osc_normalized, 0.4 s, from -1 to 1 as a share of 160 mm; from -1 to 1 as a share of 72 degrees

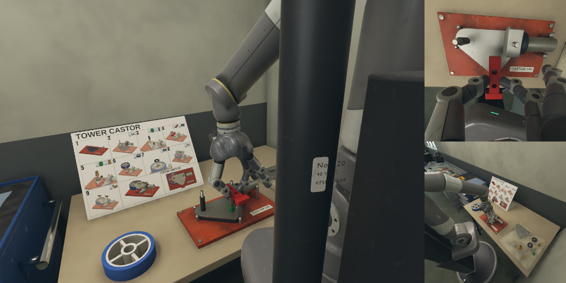R 308 163 107, 2 -5 -100, 39 -92 5, 16, tips 0 -22 174, 30 99 175, 0 17 176, -30 99 175. Base. Camera -244 256 435, 95 -7 -31, -9 -99 -6

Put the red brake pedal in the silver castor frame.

[0.013, -0.012, -0.039, -0.006, 0.011, -0.013, 0.99, 0.000, 0.000, 0.000, 0.000, 0.000, 0.000, 0.000, 0.000, 0.000, 0.000, 0.000, 0.000, 0.000, 0.000, 0.000]
